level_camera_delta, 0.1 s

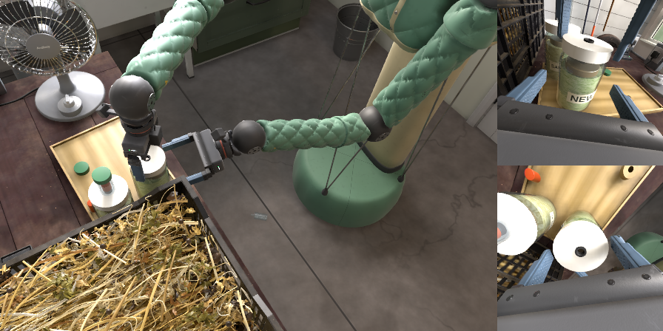R -194 824 578, 0 100 -1, 13 1 99, 100. L -137 877 598, -92 18 -34, -34 1 94, 110. Base. Camera 1771, 5 82 57, 100 -6 0

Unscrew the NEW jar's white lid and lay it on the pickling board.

R500500500500500500500 L493501497500500500501 B500500500
